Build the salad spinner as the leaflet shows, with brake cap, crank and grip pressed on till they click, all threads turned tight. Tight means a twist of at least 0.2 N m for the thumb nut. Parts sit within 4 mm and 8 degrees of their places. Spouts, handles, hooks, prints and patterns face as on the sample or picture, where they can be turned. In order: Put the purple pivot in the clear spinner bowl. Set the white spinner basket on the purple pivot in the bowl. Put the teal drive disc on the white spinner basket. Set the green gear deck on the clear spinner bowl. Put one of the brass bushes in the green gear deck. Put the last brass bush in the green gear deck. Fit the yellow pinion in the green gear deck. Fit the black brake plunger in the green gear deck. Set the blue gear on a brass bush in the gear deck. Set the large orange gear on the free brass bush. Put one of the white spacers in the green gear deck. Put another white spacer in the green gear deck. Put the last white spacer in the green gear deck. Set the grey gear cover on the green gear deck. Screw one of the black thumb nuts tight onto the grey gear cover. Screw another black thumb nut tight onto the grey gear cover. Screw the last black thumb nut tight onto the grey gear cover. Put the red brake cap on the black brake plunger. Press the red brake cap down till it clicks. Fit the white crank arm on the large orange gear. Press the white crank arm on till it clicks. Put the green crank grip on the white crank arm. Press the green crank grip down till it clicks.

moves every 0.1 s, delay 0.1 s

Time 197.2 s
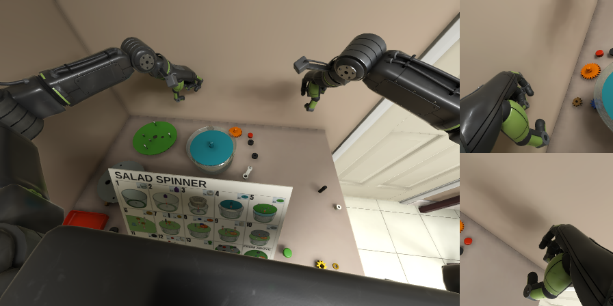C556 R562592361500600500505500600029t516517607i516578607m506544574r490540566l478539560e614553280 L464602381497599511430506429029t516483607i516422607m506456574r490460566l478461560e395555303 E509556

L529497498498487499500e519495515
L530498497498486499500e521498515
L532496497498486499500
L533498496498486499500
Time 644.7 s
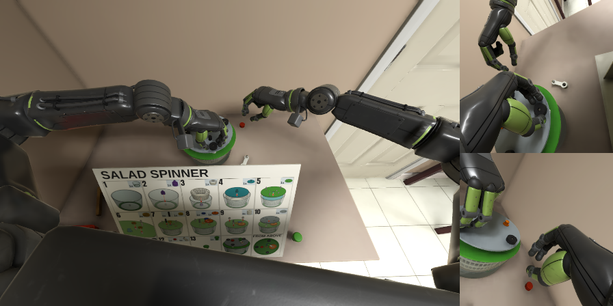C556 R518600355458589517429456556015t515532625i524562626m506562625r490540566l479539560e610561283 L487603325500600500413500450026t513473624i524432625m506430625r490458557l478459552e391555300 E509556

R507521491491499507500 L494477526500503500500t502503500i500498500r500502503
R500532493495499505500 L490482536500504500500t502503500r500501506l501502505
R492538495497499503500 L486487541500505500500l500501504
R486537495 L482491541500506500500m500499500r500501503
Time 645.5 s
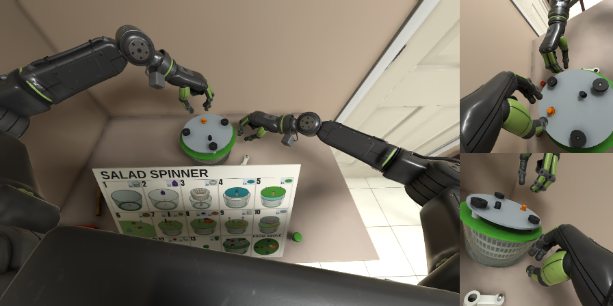C556 R514621349449586505432457560015t515532625i524562626m506562625r490540566l479539560e606579280 L473592355500600500408500462032t515477624i524430625m506429625r490460565l478461558e392552301 E509556

R490498496e497496505 L458499524500505500500
R489498496 L455500519501506501500l500500501
R489498495 L453502512501506501500
R489499494 L451504506500506500500
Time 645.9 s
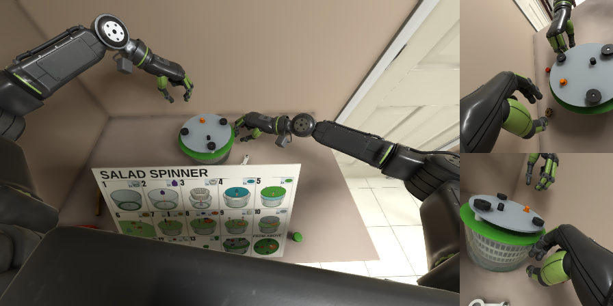C556 R510620349449586505433457560014t515532625i523559625m506562625r490540566l479539560e605577282 L455592365500600500405500469032t515477624i524430625m506429625r490460566l479460559e390553299 E509556

R490499495 L452505502500505500500e491501490
R492499496i501505501 L455507499500505501500e491499489
R495499497i501506501 L466507497500504501500
L478506497500503500500
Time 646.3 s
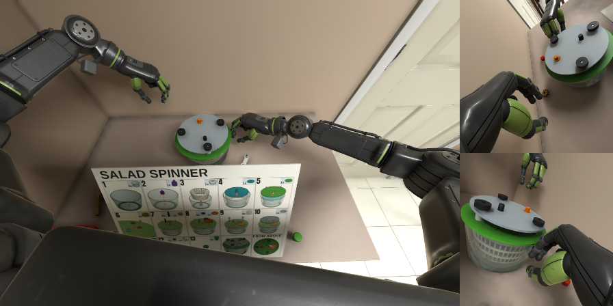C556 R508620348449586505433456560013t515532625i523558625m506562625r490540566l479539560e604575283 L435595367500600500403500477032t515477624i524430625m506429625r490460566l478461559e386553294 E509556

Ri501507501 L489502498
Ri502506501
Ri502506501
hold
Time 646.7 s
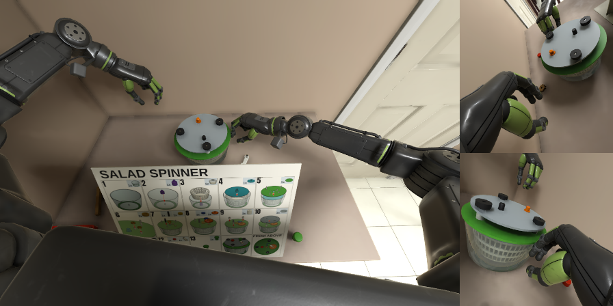C556 R507620347449586505433456560015t515532625i523561625m506562625r490540566l479539560e604575284 L431596366501600500402501478032t515477624i524430625m506429625r490460566l478461559e385554293 E509556

hold
hold
R502496499t500490500i501516501m500510500
R506492500i501518501
R511480502i500517500
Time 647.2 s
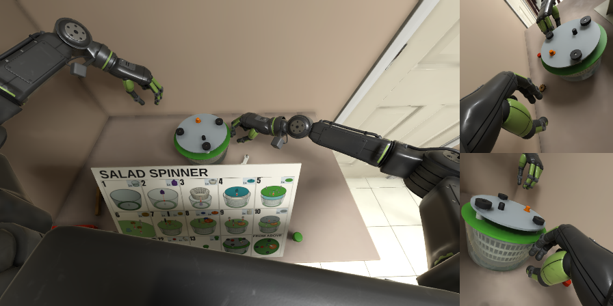C556 R508620347449586505433457560020t515530625i524565625m506564625r490540566l479539560e605575283 L431596366501600500402501478032t515477624i524430625m506429625r490460566l478461559e385554293 E509556

R514468504
R514459505500500498500i500503500
R511456506500501496500i500494500e506465505
R507462515499502492500i500492500e496461513
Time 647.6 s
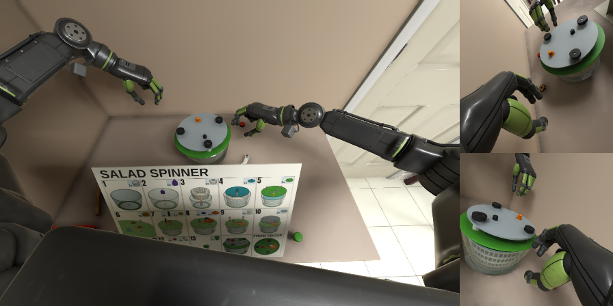C556 R513608349450586505432457560039t515522625i524581625m506572625r490540566l479539560e608569283 L431596366501600500402501478032t515477624i524430625m506429625r490460566l478461559e385554293 E509556

R502473525498502489500i500493500e484467520
R499490535498503486500e472476526
R498505542498503485500e464485527
R498519541498502484500e457493528
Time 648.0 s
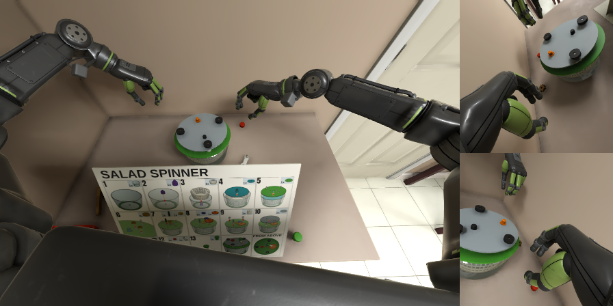C556 R515598360464593504429469563035t515522625i524572626m506572625r490540566l479539560e603555290 L431596366501600500402501478032t515477624i524430625m506429625r490460566l478461559e385554293 E509556

R499529535498502484500
R499538528498502484500
R499542522499501485500
R499544514500500488500
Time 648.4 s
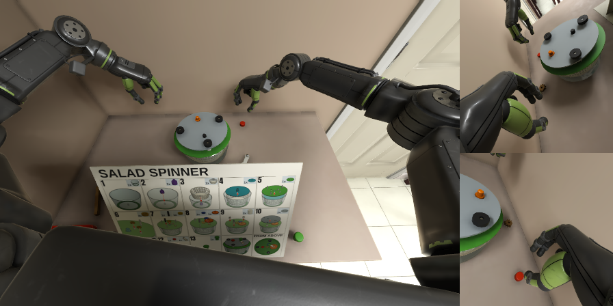C556 R515608376486599501426489566035t515522625i524572626m506572625r490540566l479539560e585553300 L431595366501600500402501478032t515477624i524430625m506429625r490460566l478461559e385553293 E509556

R500541507500500491500
R501530502e481513503
R500518500
R501507499
